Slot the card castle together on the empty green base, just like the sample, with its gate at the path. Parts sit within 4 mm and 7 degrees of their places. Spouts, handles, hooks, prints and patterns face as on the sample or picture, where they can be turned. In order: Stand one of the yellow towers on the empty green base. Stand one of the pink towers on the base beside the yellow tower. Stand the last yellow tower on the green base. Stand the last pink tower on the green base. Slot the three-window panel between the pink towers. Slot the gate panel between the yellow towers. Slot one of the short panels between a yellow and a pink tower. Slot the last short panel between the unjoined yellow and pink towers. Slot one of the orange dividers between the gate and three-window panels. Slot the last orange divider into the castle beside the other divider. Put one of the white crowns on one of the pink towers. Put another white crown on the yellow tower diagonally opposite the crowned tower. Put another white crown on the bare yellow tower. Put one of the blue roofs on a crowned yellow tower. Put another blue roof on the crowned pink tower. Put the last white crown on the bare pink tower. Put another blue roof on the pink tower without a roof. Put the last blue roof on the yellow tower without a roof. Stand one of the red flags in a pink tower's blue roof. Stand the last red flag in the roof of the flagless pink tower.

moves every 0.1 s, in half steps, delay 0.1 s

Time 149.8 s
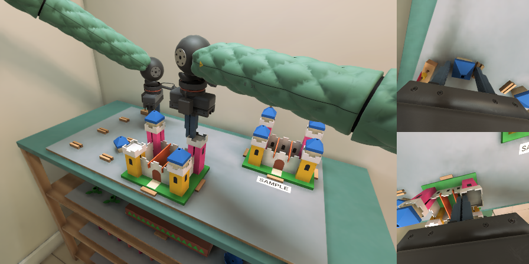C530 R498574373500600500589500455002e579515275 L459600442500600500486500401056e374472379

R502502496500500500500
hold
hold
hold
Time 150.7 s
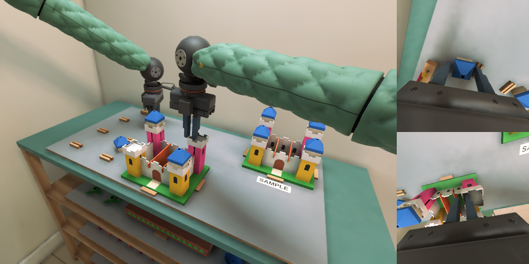C530 R498574373500600500590500455013e579516275 L459600442500600500486500401056e374472379

hold
R502498496
R501496498
R501488498
R502476496
R502468492
R499468484501500498500
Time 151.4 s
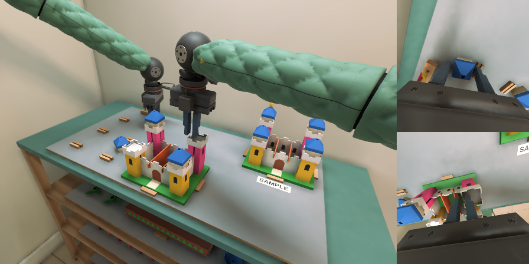C530 R498572373500600500589500455014e580515275 L459600442500600500486500401056e374472379

R497474470504500497500
R497484454505500498500
R499498446505500498500
R500516449504500497500
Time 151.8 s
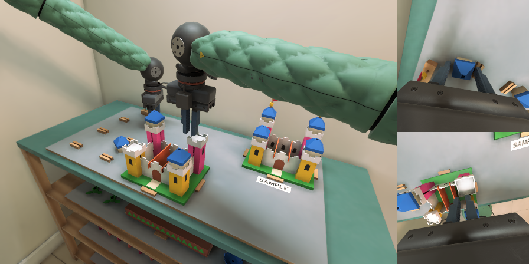C530 R498567365501600503589500455014e583514272 L459600442500600500486500401056e374472379

R498536462503500499500
R499554478
R501562494
R501562498
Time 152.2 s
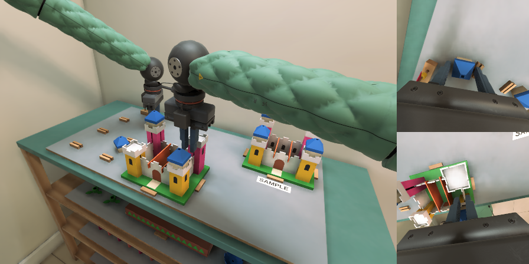C530 R498577359502600504589500455014e585518266 L459600442500600500486500401056e374472379

R500554500
R503542499
R502526496
R502510496
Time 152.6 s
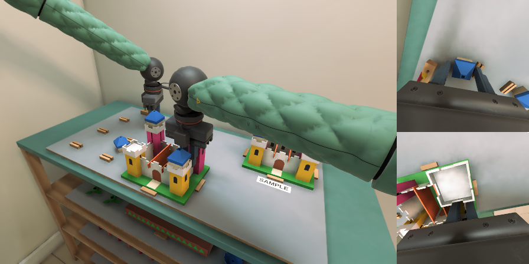C530 R498588359502600504589500455014e582522264 L459600442500600500486500401056e374472379

hold
hold
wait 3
R501496498501500498486
R498496499
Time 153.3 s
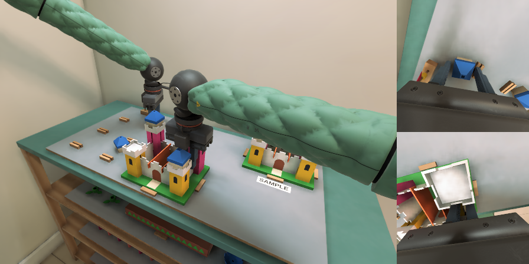C530 R498589359502600504589500455014e582523264 L459600442500600500486500401056e374472379

hold
hold
R502500496496500503500
R502504496494500504500
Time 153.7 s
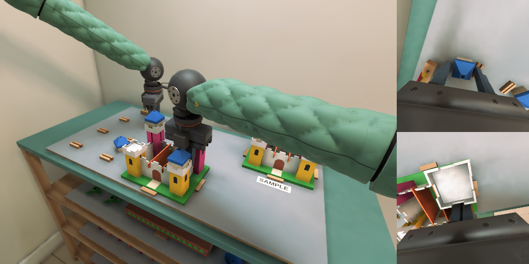C530 R497589360503600505589500455002e582522264 L459600442500600500486500401056e374472379

R499506497494500504500
R499504497
R500504496497500501500
R500504496499500502500
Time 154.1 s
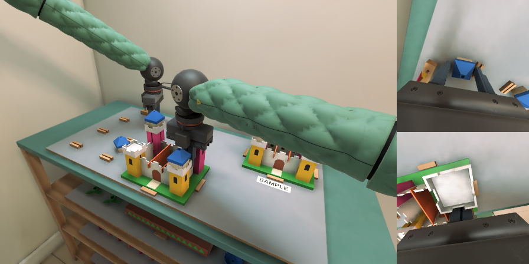C530 R498590360501600501589500455002e581523265 L459600442500600500486500401056e374472379

hold
hold
R500502496500500500512 L500496496500500500485
hold
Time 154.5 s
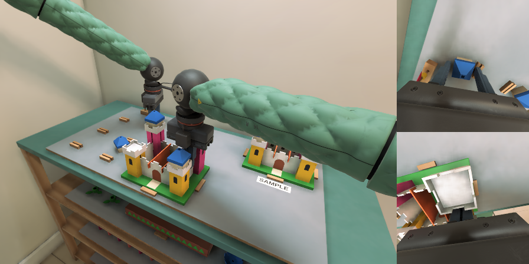C530 R498590360500600500589500455002e581523265 L459600442500600500486500401056e374472379

L501496498
hold
R501494498
R501490498 L500492496
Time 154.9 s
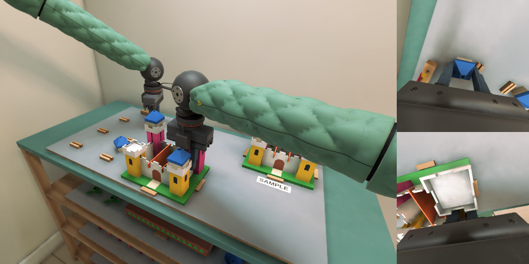C530 R498590360500600500589500455014e581523265 L459600442500600500486500401042e374472379

R501478498 L500480496
R504458497 L503462495
R508426493 L509436485500502500500
R518402486 L517414468500504500500e492462507
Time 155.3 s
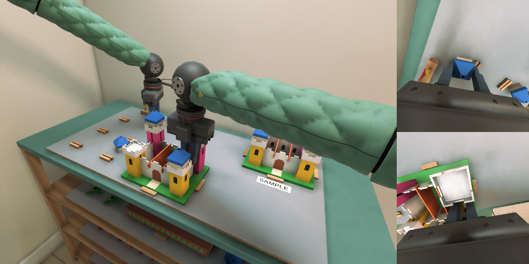C530 R498584360500600500589500455014e582521265 L459595441500600500485500401042e373470379

R542390471 L533402445500506500500e494452508
R567394456 L546404425500510500500e500456509
R588420440 L556418409499512502500
R603442431 L562430401499512502500
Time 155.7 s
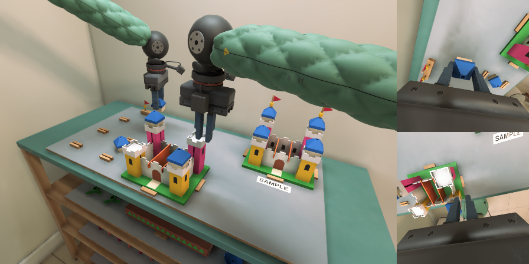C530 R509561353500600500589500455014e593513261 L467575429500600500479500402042e367458381

R599466434 L564442397500512500500e525482507
R588484440 L565450394500514500500e538484509
R566506454 L564454391497514501500e542486509
R543524469 L567458390497514501500e553492509
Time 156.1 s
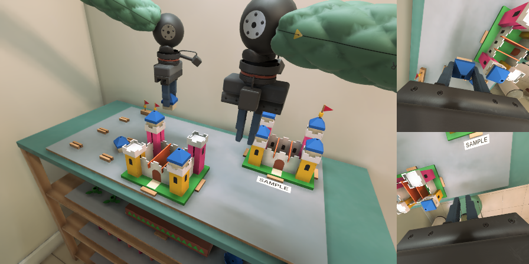C530 R529555339500600500589500455014e609506244 L481563406500600501470501405042e369451382

R520530485 L564468391500514500500e558496509
R507524494 L567470390500514500500e566498509
R499514497 L559482402500512500500e565508506
L553496410498510499500e565518504
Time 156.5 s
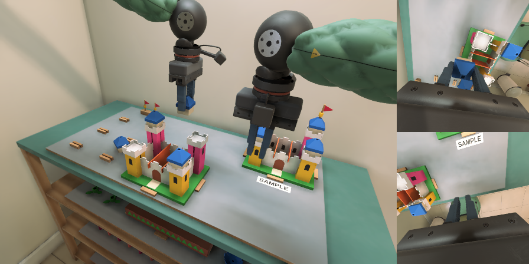C530 R533561337500600500589500455014e612506237 L496556383500600501460501408042e379448384

R499500497 L537518436498508499500e555526501
L520532461e540532499
L507532481500502500500e529526498
L499524493
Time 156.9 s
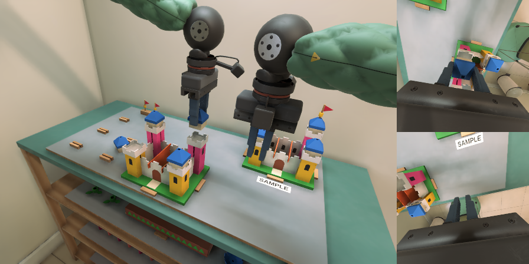C530 R534562336500600500589500455014e612506237 L503561371500600500456500410042e389451384

L498512499
L498504499
hold
L499498497
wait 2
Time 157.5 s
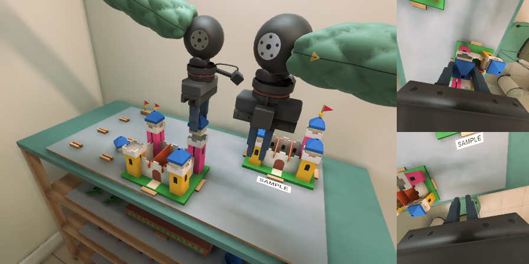C530 R533562336500600500589500455014e612506237 L503564370500600500456500410042e390453384

hold
hold
hold
R496498500 L496498500
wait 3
